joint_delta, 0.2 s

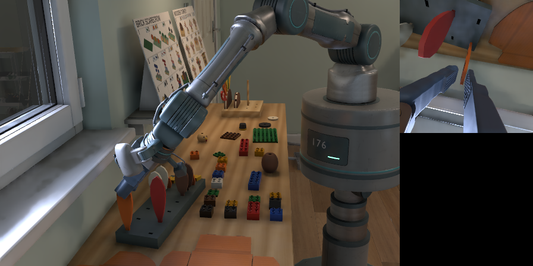R joints -3 67 57 -51 48 97, 830 -107 136, 31 -56 -77, 88 48 0, 19. Torso joints 193. Base. Camera 1299 702 569, -63 -71 -31, -74 67 -4

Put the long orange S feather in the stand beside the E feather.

R506507498494492502500
